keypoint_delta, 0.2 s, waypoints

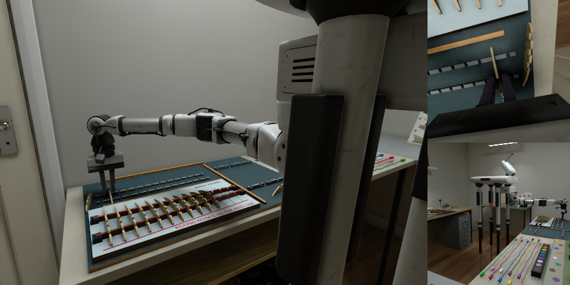R -368 344 743, 0 100 0, -86 0 -51, 16. Base. Camera 388, 0 24 97, 100 0 0

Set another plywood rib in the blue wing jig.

R500507501
